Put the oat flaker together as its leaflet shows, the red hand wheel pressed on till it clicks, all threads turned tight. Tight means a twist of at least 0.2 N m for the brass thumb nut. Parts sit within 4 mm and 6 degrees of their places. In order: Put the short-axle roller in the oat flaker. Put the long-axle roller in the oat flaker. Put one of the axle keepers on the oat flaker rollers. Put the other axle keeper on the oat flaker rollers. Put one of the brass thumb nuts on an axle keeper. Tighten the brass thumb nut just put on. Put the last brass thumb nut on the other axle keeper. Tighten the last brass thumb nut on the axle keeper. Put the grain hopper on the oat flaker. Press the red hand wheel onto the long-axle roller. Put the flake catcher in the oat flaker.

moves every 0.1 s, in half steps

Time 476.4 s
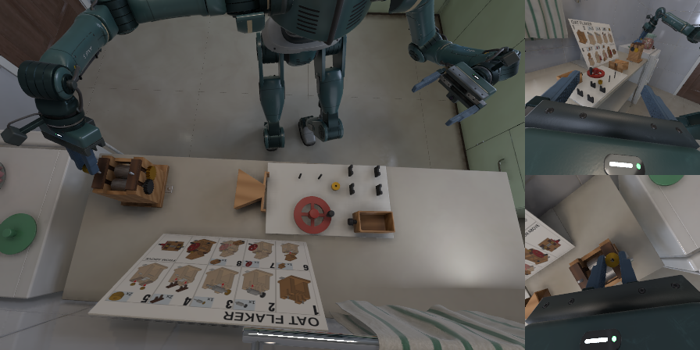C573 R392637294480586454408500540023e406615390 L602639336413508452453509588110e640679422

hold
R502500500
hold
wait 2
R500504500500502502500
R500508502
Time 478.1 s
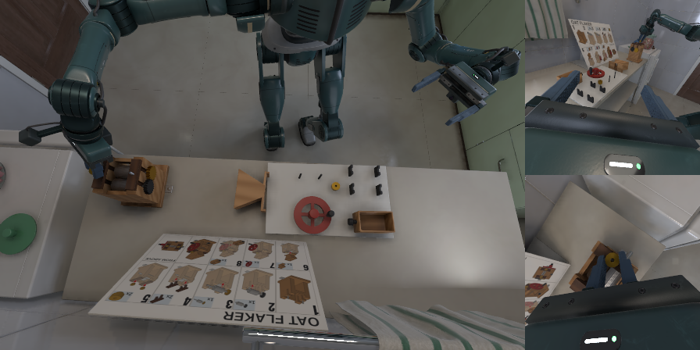C573 R392642294462586464431499572023e406613386 L602639336413507452453510588110e640679422

R500514500
R502518500
R502520500
R500502498502500498500
R500502500
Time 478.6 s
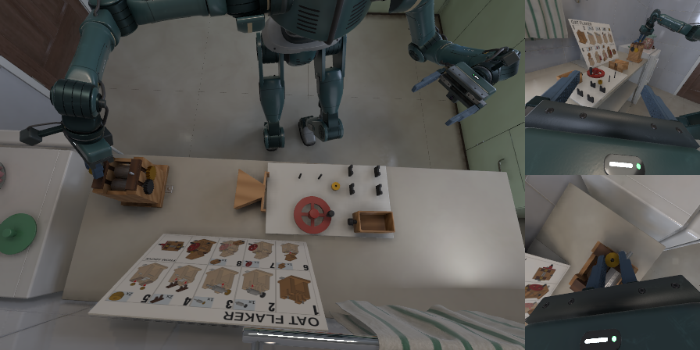C573 R392642294462585465431499573023e406613386 L602639336413508452453509588110e640679422

hold
hold
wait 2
R502502500500498498510
R502502500500498498508
hold
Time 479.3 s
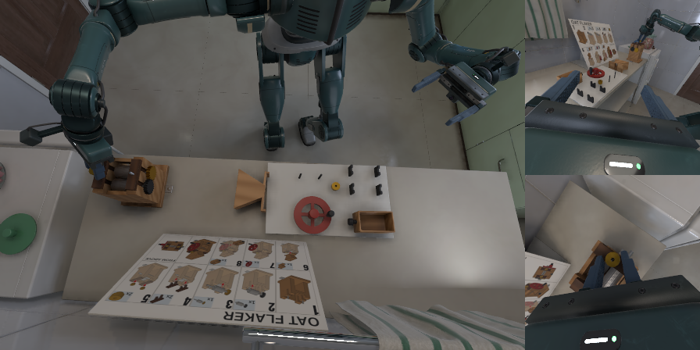C573 R392642294463586464430500572033e406613386 L602639336413508452453509588110e640679422

hold
R498500500506490501500
R500502500526456504500
R502504500543426508500
R502504500547412509500
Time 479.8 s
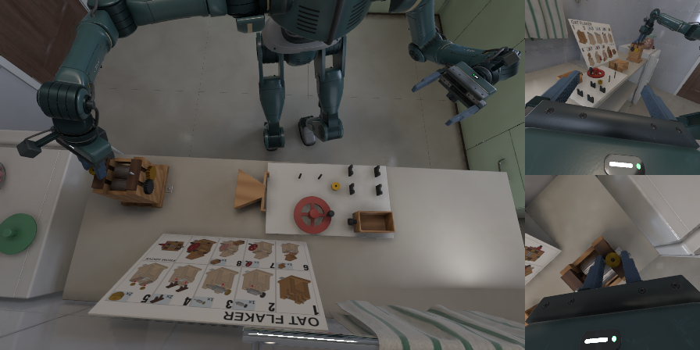C573 R392643294470591470413487547031e407612383 L602639336413508452453510588110e640679422

R502502500544408506500
R502502500540406502500
R500502500538404500500
R500502500533402495500e520474462
R502502500529402491500
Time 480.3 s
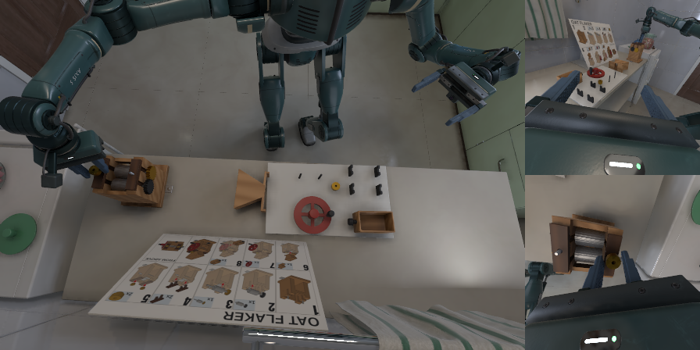C573 R392644294489599488412484456031e412606373 L602639336413508452453509587110e640679422

R500498502525402488500
R502502500519400488500
R500502500511400493500
R500500500502402498500
R500500502498402500500
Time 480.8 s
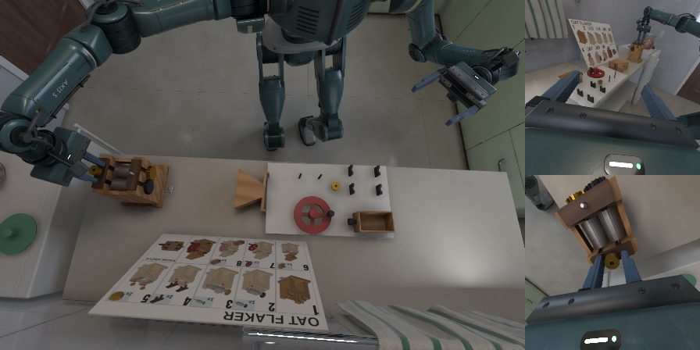C573 R393643295501600500482500402031e417603364 L602639336413508452453510588110e640679422

R500500502498402502500
R498500500500402502500
R500500498500402500500
R500500498498402500500
R500500500498414500500
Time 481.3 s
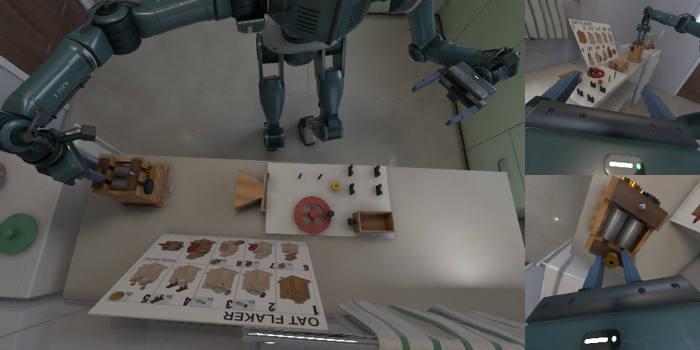C573 R393643295501600500568499427031e417604364 L602639336413508452453509588110e640679422

R500500502500450500500
hold
hold
hold
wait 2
R498500500
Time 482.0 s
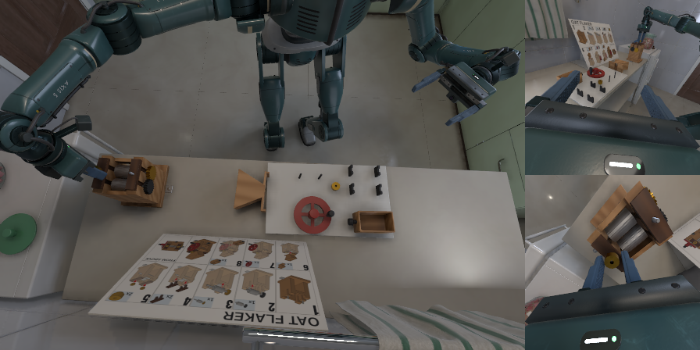C573 R392643295501600500582499443031e417604364 L602639336413508452453509588110e640679422

hold
hold
R500502500500550500487e498496502
R500502500500600500500
R500500500502616500500
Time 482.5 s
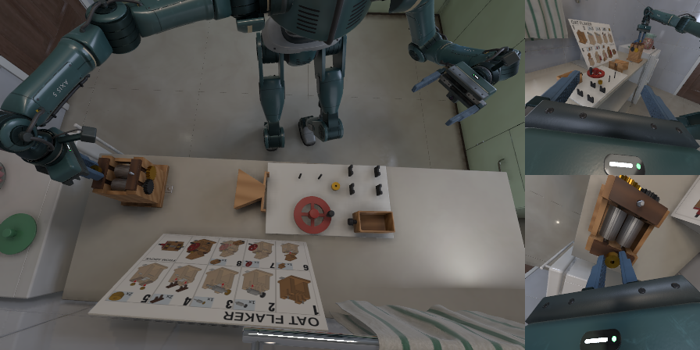C573 R392644295500600499547499412024e416604365 L602639336413508452453510588110e640679422

R502500500502618500500
R502500500500620500500
R502500500500620500492e498496502
R502500498502618500500
R502500498502618498500
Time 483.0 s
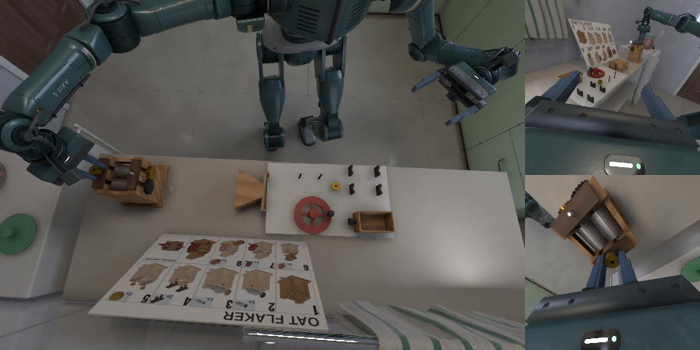C573 R392644295500600500441500419023e416603365 L602639336413507452453509588110e640679422

R502500498500618498500
R500500498500620500500
R500500498500620500500
R500500498500620500500
R500500498502620500500e502494496
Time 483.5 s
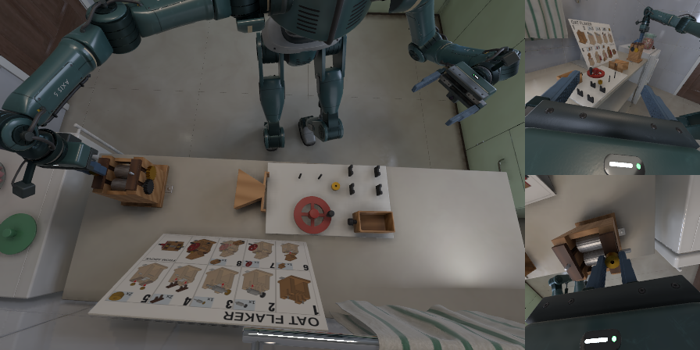C573 R392644295500600500402500518023e416604365 L602639336413507452453510588110e640679422

R500500498502620498500
R500500498500618500500
R500500498500618500500
R500500498500620500500
R498500498502620500500
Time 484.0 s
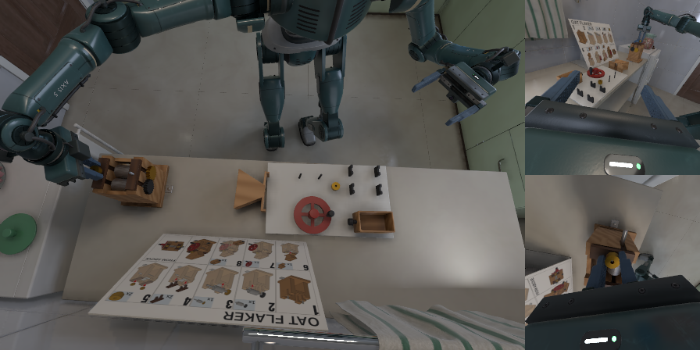C573 R392644295500600500474500597023e416604365 L602639336413508452453509588110e640679422

R498500498502618500500e504494500
R498500498502620500500
R500500498502620500500
R500500500502620500500
R500500500502618500500
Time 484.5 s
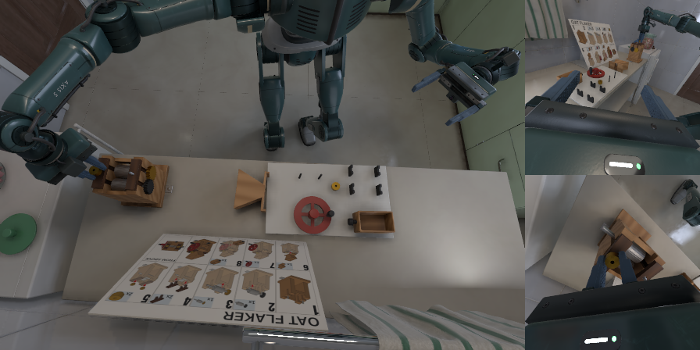C573 R392644295500600500576500566023e416603365 L602639336413507452453509588110e640679422

R500500500502604500510
R500500500500520500500
R500500500498430500504
R500500500498390500500
R500500500500382500500e502494498
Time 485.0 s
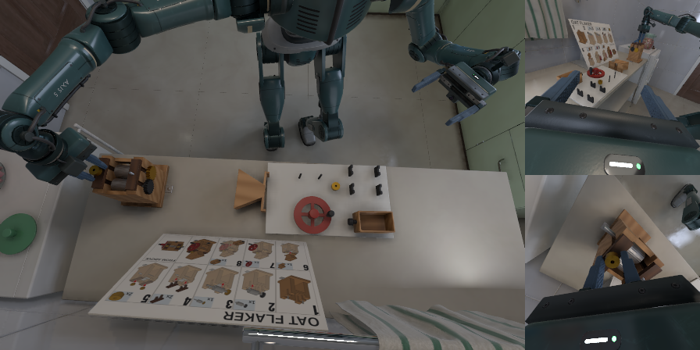C573 R392644295500600499555500583030e416604365 L602639336413508452453510588110e640679422

R500500500500380500500
R500500500498380500500
R498500502498382500500
R498500500498380500500
R500500500498380502500
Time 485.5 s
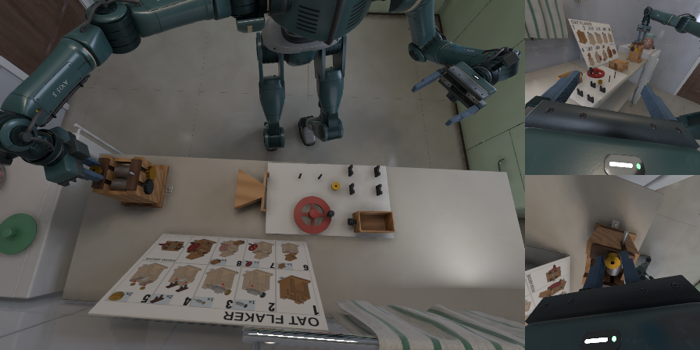C573 R392644295501600499448501586030e416604365 L602639336413508452453509588110e640679422

R502500500498382502500
R500500500500382500500e504494502
R500500500500380500500
R500498500498380500500
R500500500498380500500
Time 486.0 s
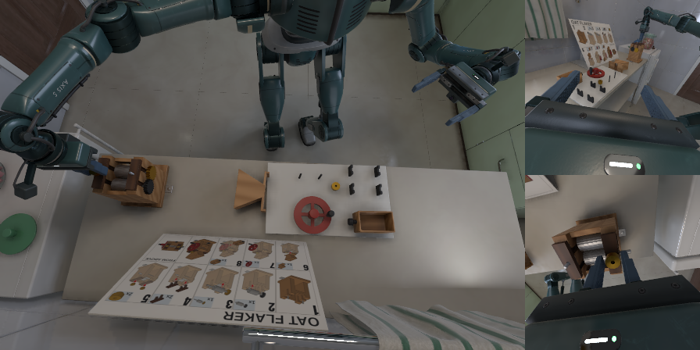C573 R392644295500600500400500490030e416603365 L602639336413507452453509588110e640679422

R500502500498382500500
R500500500498382500500
R500500500498380500500
R500500500498380502500
R500500500498382502500
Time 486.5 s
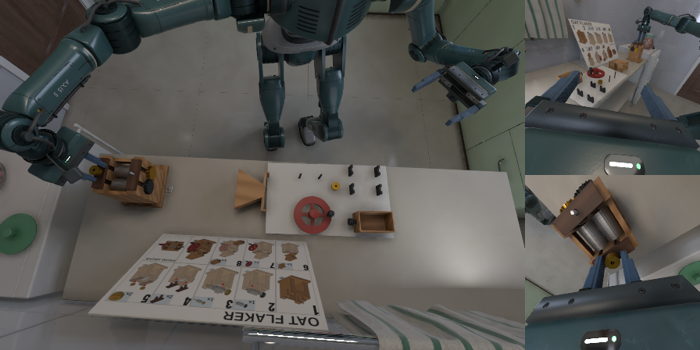C573 R392644295500600499466499406030e416604365 L602639336413508452453509588110e640679422

R500500500500382500500e502492498
R500500500500380500500
R500500498498380500500
R498500500498382500500
R500500500500390500500
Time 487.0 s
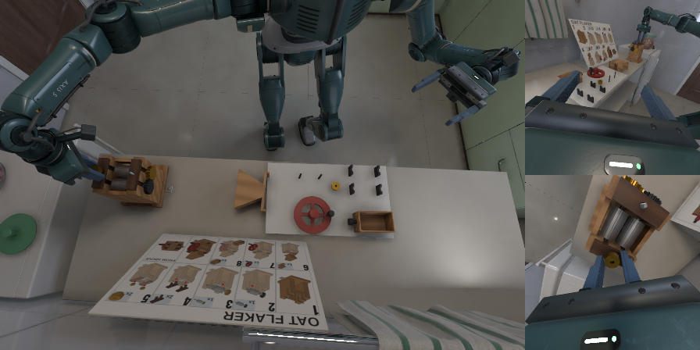C573 R392644295501600499569499428030e416603365 L602639336413508452453509588110e640679422

R500500500500430500500
R500500500
hold
R500500500500500500500
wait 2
R500500500500550500488
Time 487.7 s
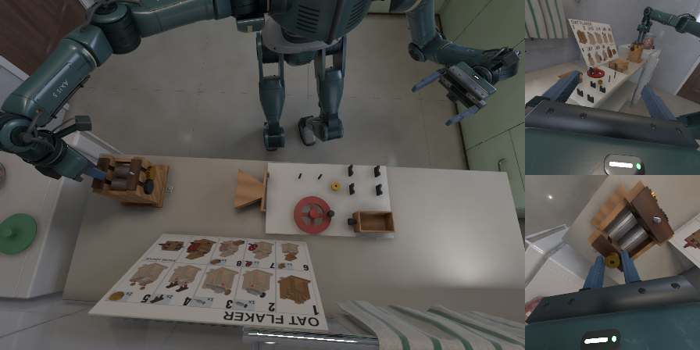C573 R392644295501600500580499440030e417604364 L602639336413508452453509588110e640679422

R500500500502600500500
R500500500502618500500
R500500500502620500500
R500500500500620500500e498494502
R500500500502618500493
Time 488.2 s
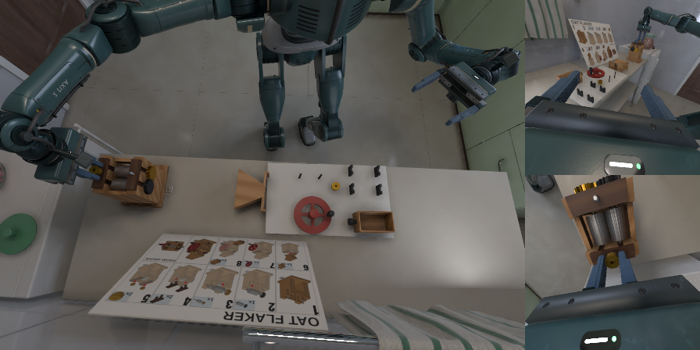C573 R392644295500600499482499402022e416604365 L602639336413507452453509588110e640679422

R500500498502618500504
R500500498502620500500
R500500498502620500500
R500500498502620500500
R500500498500620500500
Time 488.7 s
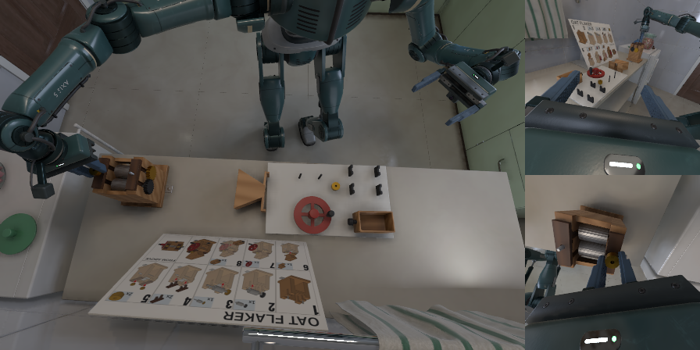C573 R392644295500600500403500474022e416604365 L602639336413507452453510588110e640679422

R500500498500620500500
R500500498502618500500e504494502
R500500498502618500500
R500500498500620498500
R500500498500620500500
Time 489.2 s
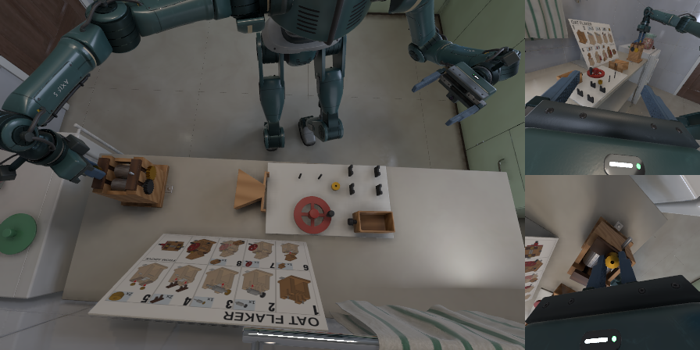C573 R392644295500600500435500576022e416603365 L602639336413507452453509588110e640679422

R500500498502620500500
R500500498502618498500
R500500498502618500500
R500500498502620500500
R500500500502620500500e500496498
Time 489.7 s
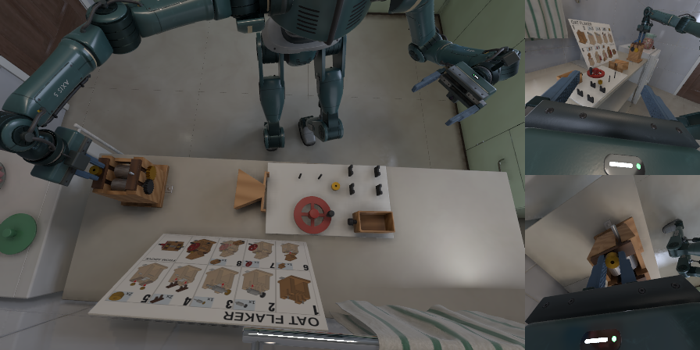C573 R392644295500600500540500592022e416604365 L602639336413508452453510588110e640679422

R500500500502620500500
R500500500502620500500
R500500500502602498510
R500500500500518498500
R500500500500430500505
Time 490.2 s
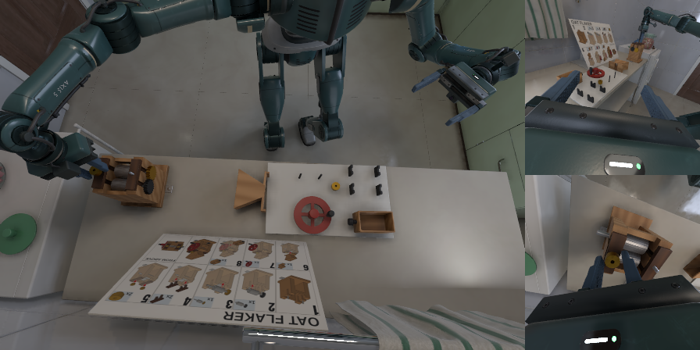C573 R392644295500600499585500552032e416604365 L602639336413508452453509588110e640679422

R500500500500390500500e504494502
R500500500500382500500
R500500500498380500500
R500502500498380500500
R500500500498382502500
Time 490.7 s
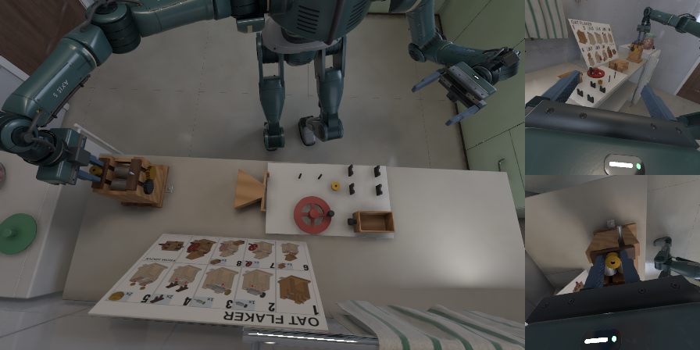C573 R392644295501600500491500600029e416603365 L602639336413508452453509588110e640679422

R500500500498382502500
R500500500498380500500
R500500500500380500500
R500500500500382500500e502496498
R500500500498382500500
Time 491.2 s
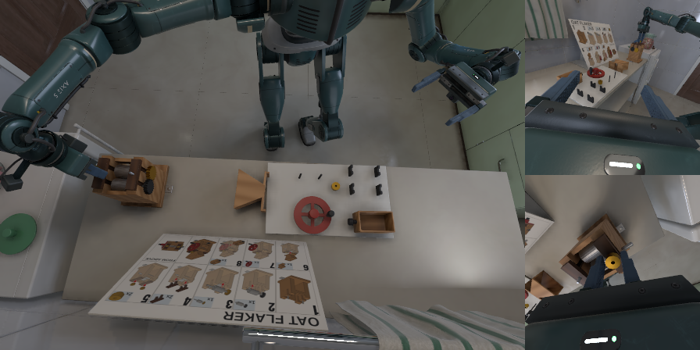C573 R392644295500600500406500535029e417604364 L602639336413508452453510588110e640679422

R500500500498380500500
R500500500498380500500
R500500500498382500500
R498500500498382500500
R500500500498380502500e500492504
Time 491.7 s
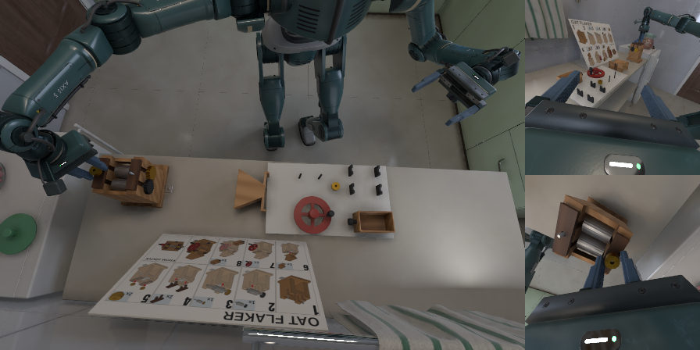C573 R392644295501600500428500431029e416604365 L602639336413508452453509588110e640679422

R500500500498380502500
R500498500498380500500
R500500500500380500500
R500500500500382500500
R500500500500382500500
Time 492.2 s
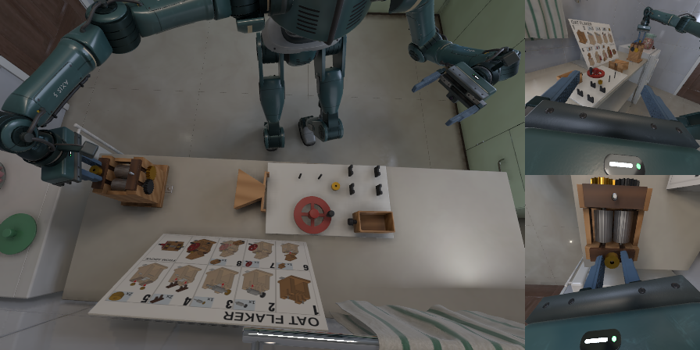C573 R392644295500600500531500405029e416603365 L602639336413507452453509588110e640679422

R500500500498380500500
R500500500498388500500
R500500500500430500500
hold
R500500500500496500500
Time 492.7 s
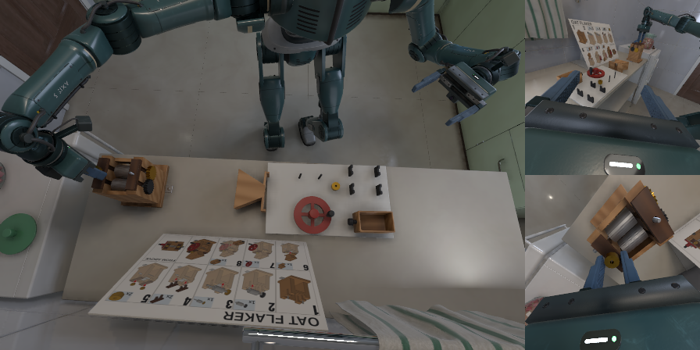C573 R392644295501600500583500444029e417604364 L602639336413508452453509588110e640679422

hold
hold
R500500500500550500489
R500500500500600500500
R500500500502618500500e502494504
R500500500502620500500
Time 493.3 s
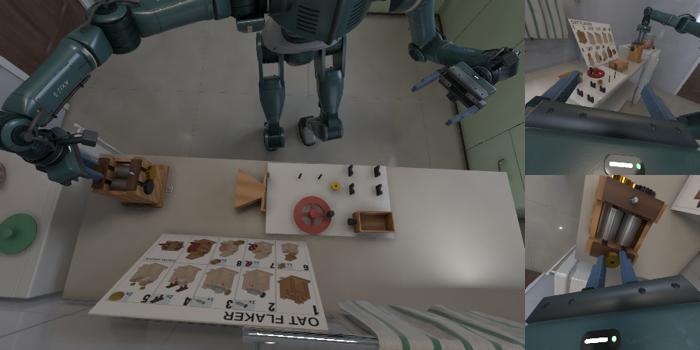C573 R392644295500600500538500407024e416603365 L602639336413508452453509588110e640679422

R502500500502620500500
R502500500502620500490
R502500500502620498500
R500500498502618498500
R500500498502618500500
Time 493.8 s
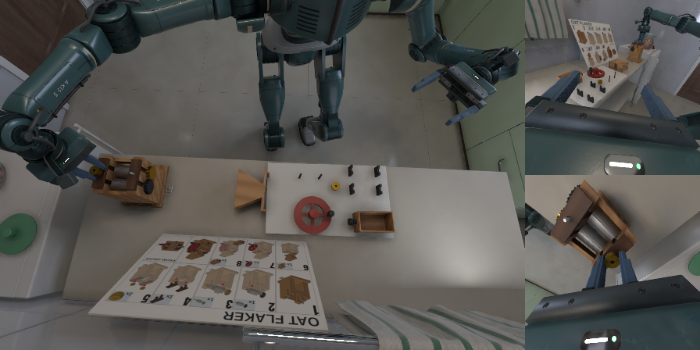C573 R392644295500600500432500426024e416604365 L602639336413507452453510588110e640679422

R500500498502620500500
R500500498502620500500e502494498
R500500498500620500500
R500500498500620498500
R500500498500618498500
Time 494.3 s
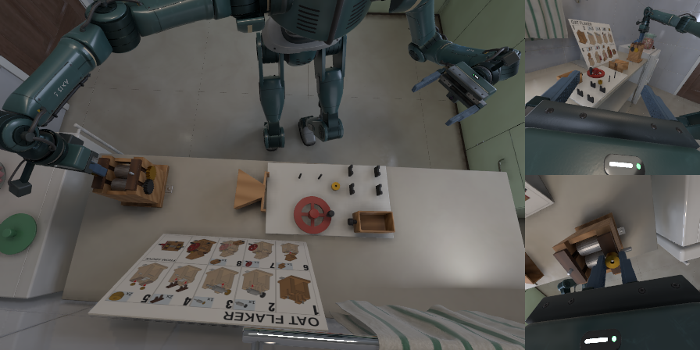C573 R392644295500600500404500529024e416603365 L602639336413508452453510588110e640679422

R500500498500618500500
R500500498502620498500
R500500498502620498500
R500500498502620500500e502496498
R500500498502618500500
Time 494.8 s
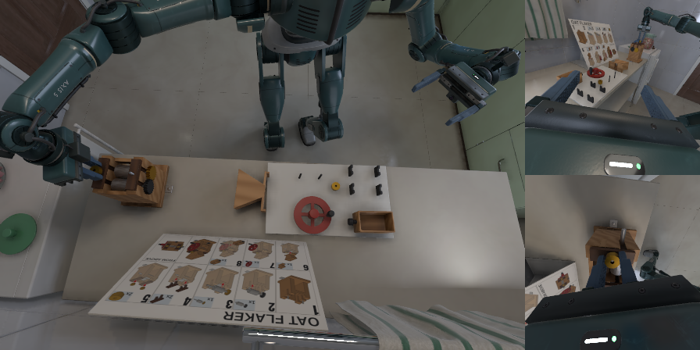C573 R392644295501600500485500599024e416604365 L602639336413508452453509588110e640679422

R500500498502618500500
R498500500502620500500
R500500500502620500500
R500500500502620500500e502492500
R500500500502602498510
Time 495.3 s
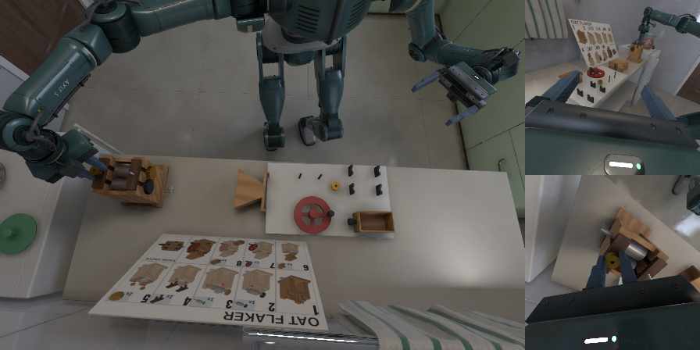C573 R392644295500600499583501556024e416603365 L602639336413508452453509588110e640679422

R500500500502520498500
R500500500500430500500
R500500500500388500500
R500502502500382500500
R500502500498380500500
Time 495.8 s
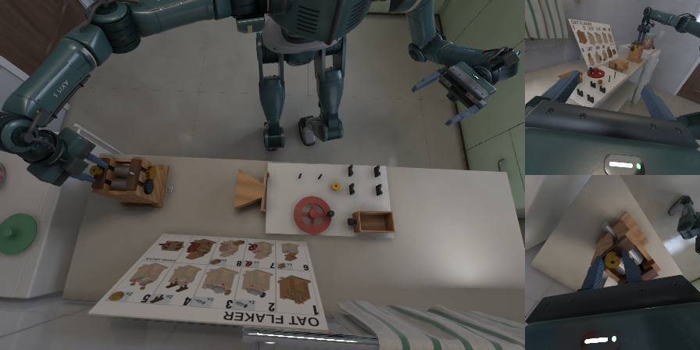C573 R392644295501600500545500589034e417603365 L602639336413507452453509588110e640679422

R500500500498380500500
R500500500498382502496
R500500500498382502500
R498500500498380500500e500494500
R500500500500380500500
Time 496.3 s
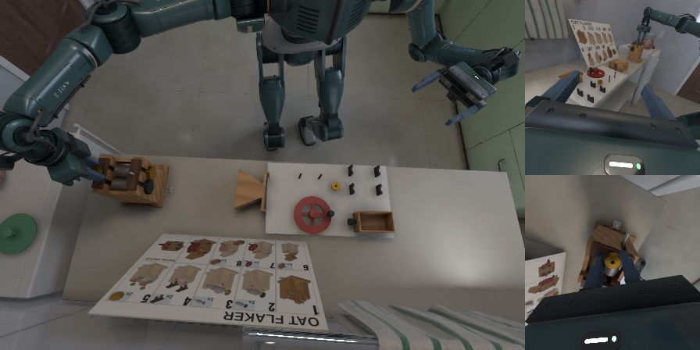C573 R392644295500600500439500579030e416604365 L602639336413508452453510588110e640679422

R500498500498382500500
R500500500498382500500
R500500500498380500500
R500500500498382500500
R500500500498382500500
